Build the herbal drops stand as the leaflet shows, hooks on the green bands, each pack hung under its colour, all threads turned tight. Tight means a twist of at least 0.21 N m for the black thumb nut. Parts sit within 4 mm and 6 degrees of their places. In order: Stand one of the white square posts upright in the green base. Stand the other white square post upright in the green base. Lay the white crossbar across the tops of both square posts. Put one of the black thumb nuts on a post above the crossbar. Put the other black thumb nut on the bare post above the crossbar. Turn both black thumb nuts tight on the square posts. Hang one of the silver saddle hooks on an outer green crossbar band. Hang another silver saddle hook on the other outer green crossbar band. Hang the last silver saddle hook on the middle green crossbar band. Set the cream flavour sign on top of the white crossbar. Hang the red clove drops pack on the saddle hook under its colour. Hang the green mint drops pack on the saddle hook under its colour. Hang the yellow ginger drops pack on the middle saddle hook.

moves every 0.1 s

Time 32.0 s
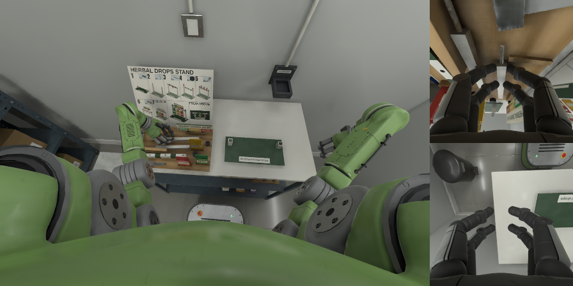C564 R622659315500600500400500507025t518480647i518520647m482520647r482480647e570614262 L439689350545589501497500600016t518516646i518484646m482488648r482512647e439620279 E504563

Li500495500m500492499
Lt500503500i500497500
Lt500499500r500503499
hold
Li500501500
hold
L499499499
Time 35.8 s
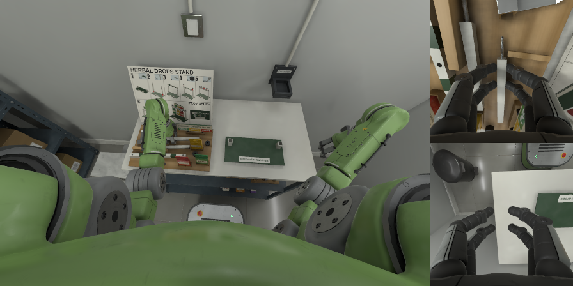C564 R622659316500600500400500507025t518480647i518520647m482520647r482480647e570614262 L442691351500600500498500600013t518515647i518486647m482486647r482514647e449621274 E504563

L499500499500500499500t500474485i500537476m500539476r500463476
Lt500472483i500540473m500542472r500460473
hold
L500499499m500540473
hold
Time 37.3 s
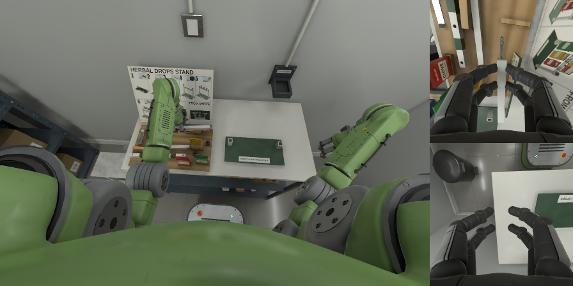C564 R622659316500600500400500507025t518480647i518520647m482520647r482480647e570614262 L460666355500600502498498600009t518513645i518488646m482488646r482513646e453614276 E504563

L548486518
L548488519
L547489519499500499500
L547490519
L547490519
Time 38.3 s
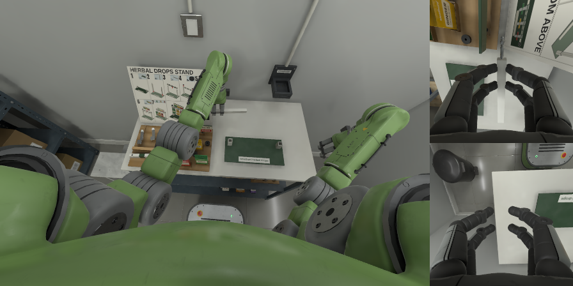C564 R622659315500600500400500507025t518480647i518520647m482520647r482480647e569614261 L504657372500600500498500600009t518513645i518488646m482488646r482513646e473602301 E504563

hold
L498499499500500499500
hold
hold
hold
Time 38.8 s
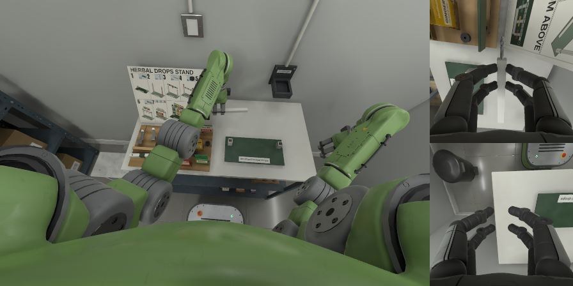C564 R622659315500600500400500507025t518480647i518520647m482520647r482480647e570614262 L504657373500600500497500600009t518513645i518488646m482488646r482513646e474602302 E504563

hold
B497498500
B488492501
B475484502
B462477503
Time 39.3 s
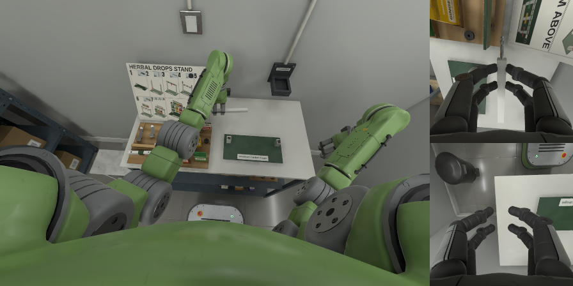C564 R623659314500600499400500507025t518480647i518520647m482520647r482480647e571614258 L505658371501600499497501600009t518513645i518488646m482488646r482513646e475602298 E504563

B454472503
Lt500474485r500460473 B450469503
B450469503
B455472503
B464478503
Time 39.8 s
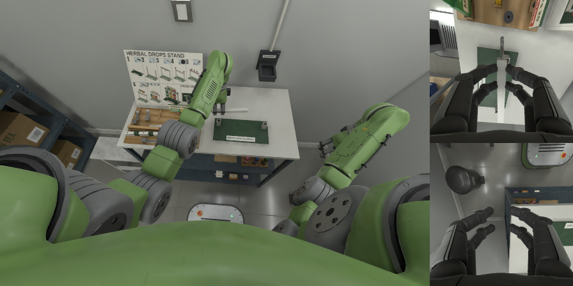C564 R622659316500600500400500508025t518480647i518520647m482520647r482480647e568614264 L504657374500600500498500600009t518513645i518488646m482488646r482513646e473602304 E504563

B477485502
B490493501
hold
hold
hold
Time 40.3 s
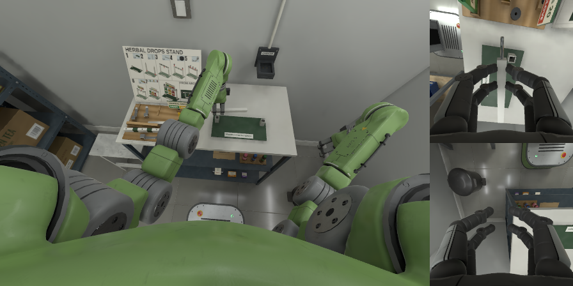C564 R622659315500600500400500507025t518480647i518520647m482520647r482480647e570614261 L504658373500600500497500600009t518513645i518488646m482488646r482513646e474602301 E504563

L501498497
hold
hold
hold
hold
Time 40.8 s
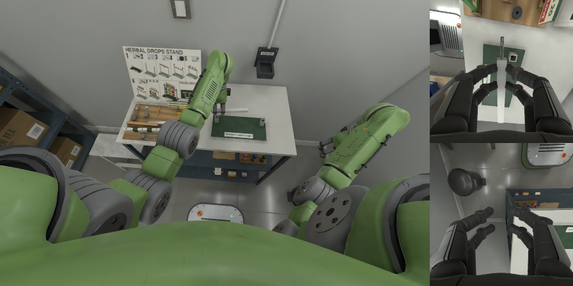C564 R622659316500600500400500508025t518480647i518520647m482520647r482480647e569614262 L504657373500600500498500600009t518513645i518488646m482488646r482513646e473602302 E504563

hold
hold
L510497498
L523494497501501501500
L536492497503503503500
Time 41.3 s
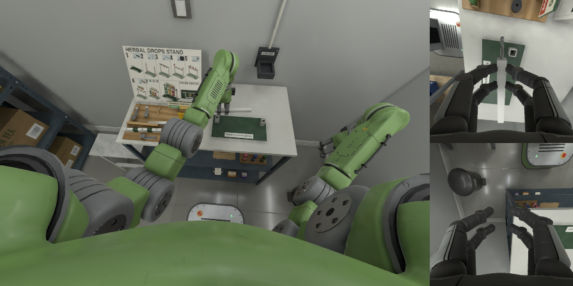C564 R622659315500600500400500507025t518480647i518520647m482520647r482480647e570614261 L509657372500600500498500600009t518513645i518488646m482488646r482513646e477601302 E504563

L543491497506506505500
L543492498512512510500
L538493497517517515500
L532494496519519517500
L527494497520520518500
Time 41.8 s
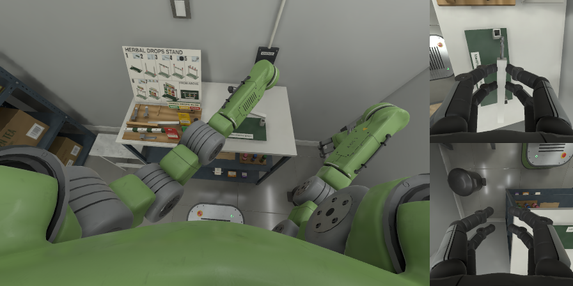C564 R622659315500600500400500507025t518480647i518520647m482520647r482480647e569614261 L530653372479594528527478594009t518513645i518488646m482488646r482513646e491599297 E504563

L524495497521521518500
L525496497521521518500
L525496497520520518500
L525496498520520518500m500539474r500460472
L524497498520521518500
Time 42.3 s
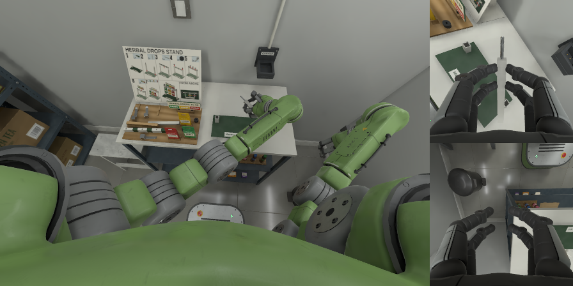C564 R622659315500600500400500507025t518480647i518520647m482520647r482480647e569614262 L544650373470567568568464564009t518513645i518488646m482488646r482513646e499605286 E504563

L524496498520521518500
L523496497521520518500
L522497498521520518500
L522497499520521519500
L522496499520521519500
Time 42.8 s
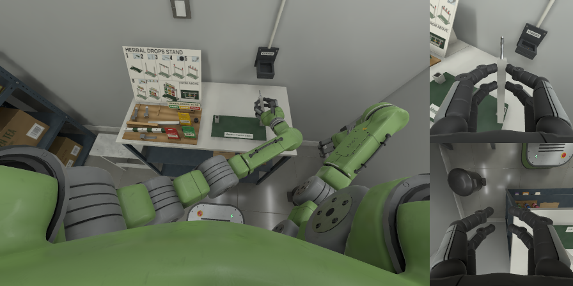C564 R622659316500600500400500507025t518480647i518520647m482520647r482480647e569614262 L557648374485528595595477522009t518513645i518488646m482488646r482513646e501613277 E504563

L522497499520520518500
L520497499519519516500
L516497499515516513500
L510498500511511509500
L504498500506506505500
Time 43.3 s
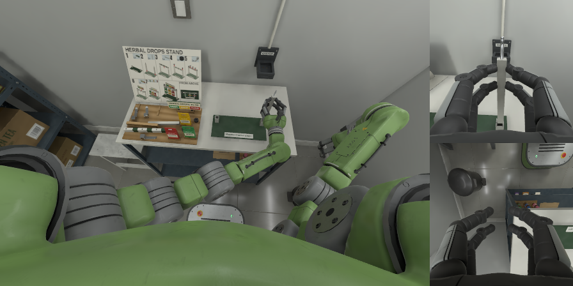C564 R622659316500600500400500507025t518480647i518520647m482520647r482480647e569614262 L567646374508500600600499492009t518513645i518488646m482488646r482513646e498619275 E504563

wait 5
L498498499
hold
L498498499
hold
hold
hold
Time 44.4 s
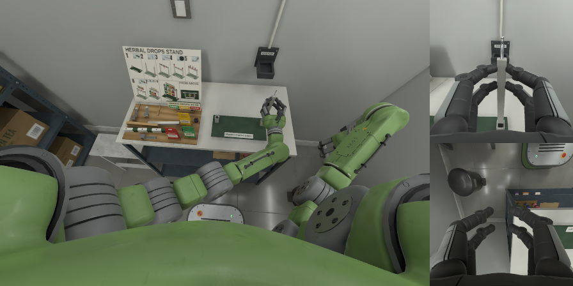C564 R622659316500600500400500507025t518480647i518520647m482520647r482480647e569614262 L567646374509500600600500491009t518513645i518488646m482488646r482513646e497620275 E504563

L499501499
L500503498500499501500
L500504498
L500504498
L499505498
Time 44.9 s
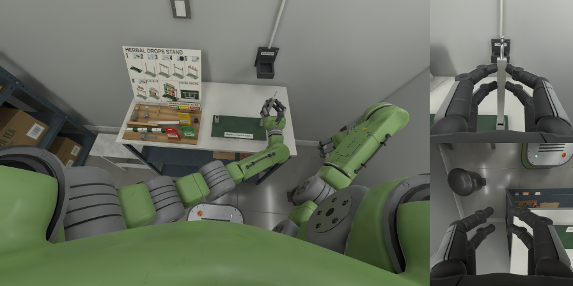C564 R622659316500600500400500507025t518480647i518520647m482520647r482480647e569614262 L567648373508500600600501492009t518513645i518488646m482488646r482513646e499620276 E504563

L499504499
L498505499
L498505499
L499505499
L499504499
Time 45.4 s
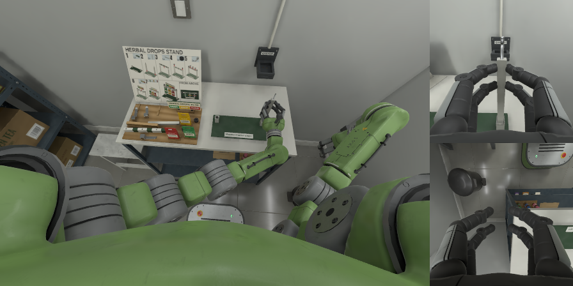C564 R622659316500600500400500507025t518480647i518520647m482520647r482480647e569614262 L567651374508500600600501492009t518513645i518488646m482488646r482513646e500619276 E504563

L498505499
L498504499
L498504499
L499505499
L499505499
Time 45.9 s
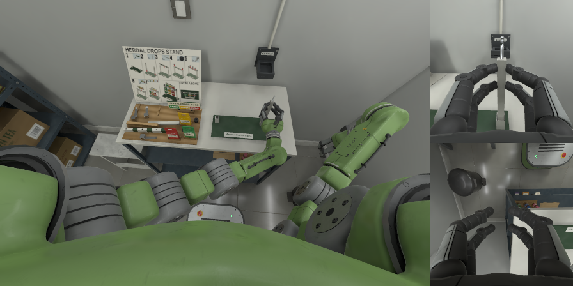C564 R622659316500600500400500507025t518480647i518520647m482520647r482480647e569614262 L567654374508500600600501492009t518513645i518487646m482488646r482513646e502619277 E504563

L499504499
L498504499
L498504499
L498505498
L499504499
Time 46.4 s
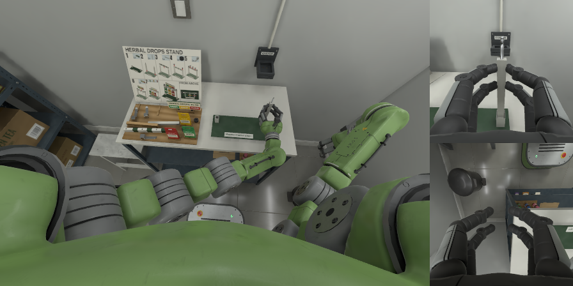C564 R622659316500600500400500507025t518480647i518520647m482520647r482480647e569614262 L567657373508500600600501492009t518513645i518487646m482488646r482513646e503618278 E504563

L499505499
L499504499
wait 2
Lt500476487i500536477m500536478r500463476
Lt500489495i500518492m500518492r500481491
Lt500501500i500501500m500500501r500499500
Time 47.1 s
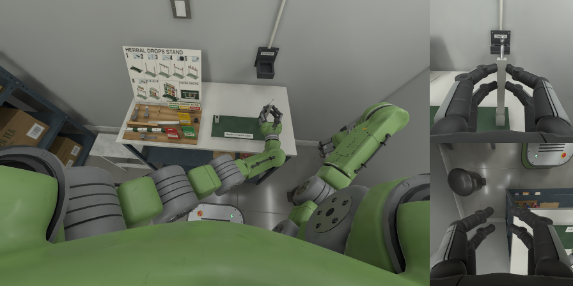C564 R622659316500600500400500507025t518480647i518520647m482520647r482480647e569614262 L567659374508500600600501492009t519513645i518487646m482487646r482513646e506616280 E504563

Lt500501500i500499500m500499500r500501500
L498500498t500501500i500499500m500499500r500501500
Lt500501499i500498499m500499499r500501499
Lt500503499i500497499m500497499r500503499
Lt500503500
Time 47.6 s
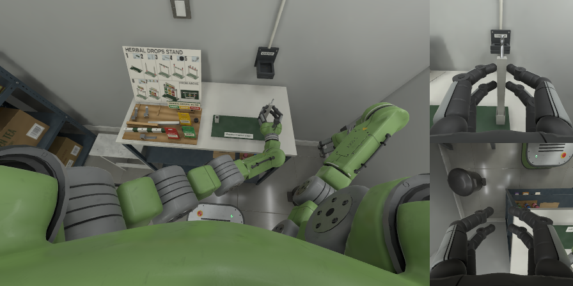C564 R622659316500600500400500507025t518480647i518520647m482520647r482480647e569614262 L567659373508500600600501492015t519516645i518484646m482485646r482516646e505617279 E504563

Lt500502500i500498500r500502500
Lt500501501i500497501m500497501r500502501
Lt500502501m500497501r500502501
Lr500502501
hold
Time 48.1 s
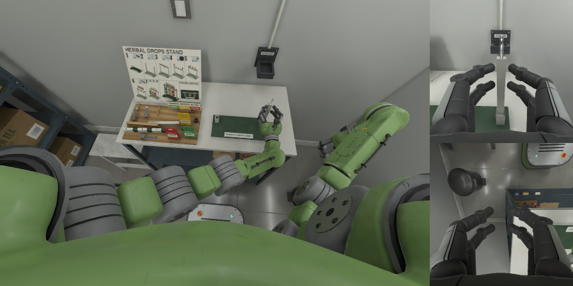C564 R622659316500600500400500507025t518480647i518520647m482520647r482480647e569614262 L567659373508500600600501492023t519519646i518481646m482481647r482519646e505617279 E504563

Li500499500
L498499498r500501500
L498499492
L497498485
L494498479499499499500
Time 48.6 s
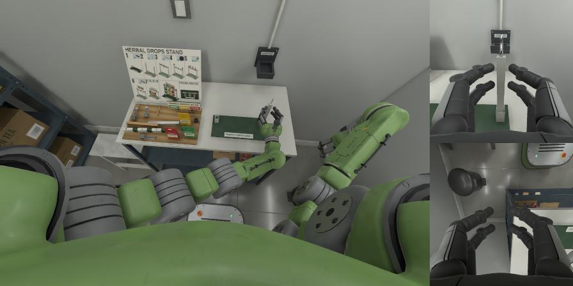C564 R622659315500600500400500507025t518480647i518520647m482520647r482480647e569614262 L567659371508500600600501492024t519520646i518480646m482480647r482520647e503619277 E504563

L491497476
L478495481495496496500
L462493488491492491500
L451491495488489488500
L446490498486488488500
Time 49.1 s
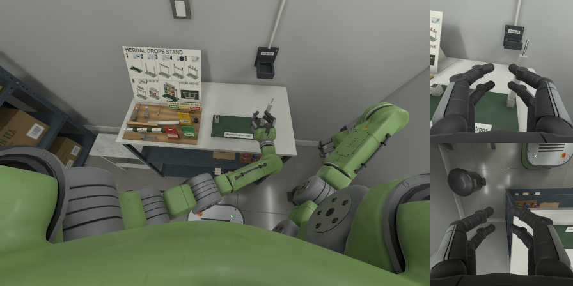C564 R622659316500600500400500507025t518480647i518520647m482520647r482480647e569614262 L553657363499513599599489502024t519520646i518480646m482480647r482520647e487627267 E504563

L445490499485487487500
L445490498485487487500
L446490498486487488500
L445490499486487488500
L444491499485486487500
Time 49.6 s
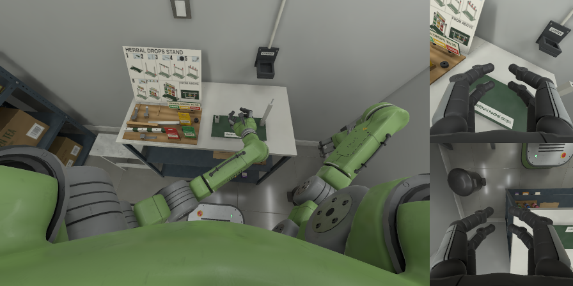C564 R622659316500600500400500507025t518480647i518520647m482520647r482480647e570614262 L528653362486538592593473525024t519520646i518480646m482480647r482520647e470626262 E504563

L444492499485486487500
L444493500485486488500
L443493500485486488500
L443493500484486488500
L443495500484486488500
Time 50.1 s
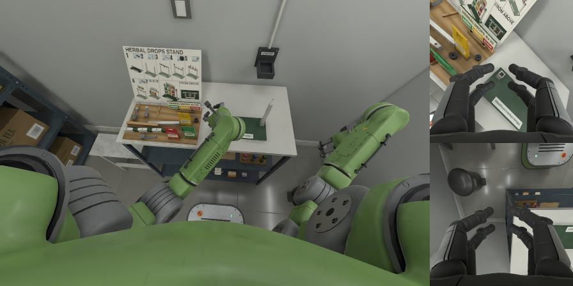C564 R622659316500600500400500507025t518480647i518520647m482520647r482480647e570614262 L499650362479565573576464554024t519520646i518480646m482480647r482520647e460623260 E504563

L443497501484486488500
L442498502484485488500
L443500503483485489500
L444503503482485489500
L445508505482485489500
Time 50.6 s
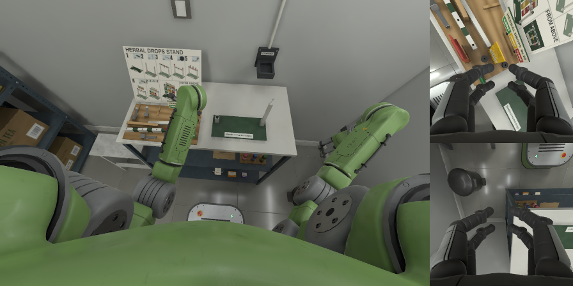C564 R622659316500600500400500507025t518480647i518520647m482520647r482480647e570614262 L470650362481587545552470580024t519520646i518480646m482480647r482520647e456617266 E504563

L446512507483484490500
L448518510484484490500
L451523513486484491500
L456529516487485492500
Re500501501 L461534518487486493500e483484543
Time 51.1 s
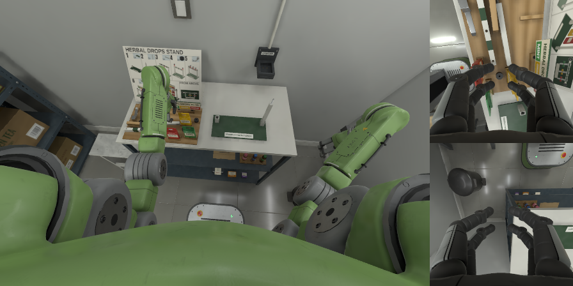C564 R622659316500600500400500507025t518480647i518520647m482520647r482480647e570614262 L442661368492599510520491598024t519520646i518480646m482480647r482520647e450612285 E504563

L467537519488487494500
L472538519490488496500
L478532516493491497500
L484523512496493498500
L492513506498496499500
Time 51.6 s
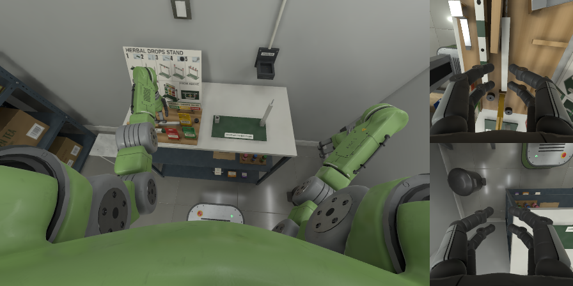C564 R622660315500600500400500507025t518480647i518520647m482520647r482480647e570615261 L428679376500600491501509600024t519520646i518480646m482480647r482520647e441607305 E504563

L498505501
hold
hold
L500499500
hold
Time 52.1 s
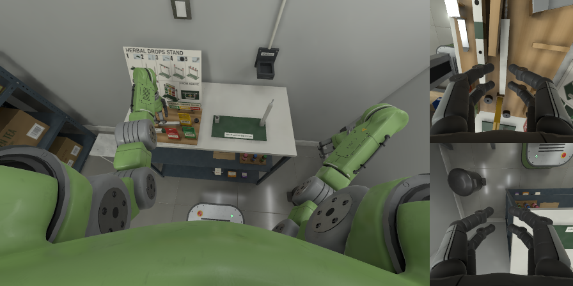C564 R622660315500600500400500507025t518480647i518520647m482520647r482480647e570615262 L428681377501600491499509600024t519520646i518480646m482480647r482520647e441607307 E504563

L500502500
L500510499
L501518499
L501520499
L500518500
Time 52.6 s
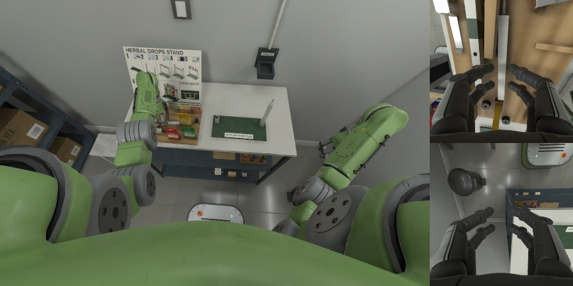C564 R622660315500600500400500507025t518480647i518520647m482520647r482480647e570615262 L428687377501600491500509600024t519520646i518480646m482480647r482520647e441609308 E504563

L500515500
L500512499
L500505499501500501500
L500501498
hold
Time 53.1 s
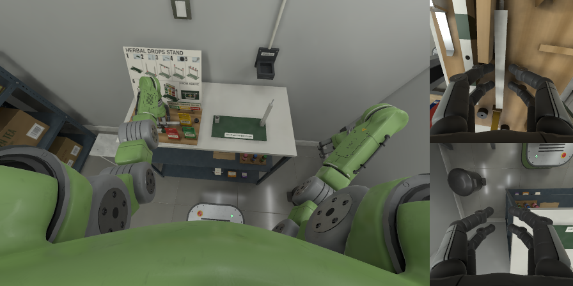C564 R622660315500600500400500507025t518480647i518520647m482520647r482480647e570615261 L428692377500600491499509600024t519520646i518480646m482480647r482520647e441610308 E504563

Lt500497500i500503500m500504500r500496500
Lt500496500i500504500m500505500
Li500504500m500505500r500495500
Lt500496500i500504500m500505500r500495500
Lt500496500i500504500m500506499r500495500
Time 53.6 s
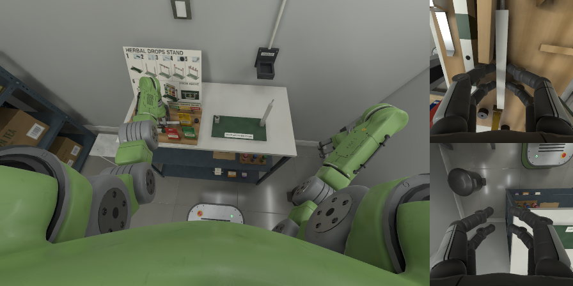C564 R622660315500600500400500507025t518480647i518520647m482520647r482480647e570615262 L428692377500600491499509600016t519516646i518484646m482485647r482516646e441610308 E504563

Li500504500r500495500
Lt500499500i500503499r500497499
Lt500487494i500520491m500521490r500480490
Lt500476487i500534480m500535479r500465479
Lt500471482i500540473m500541471r500459472
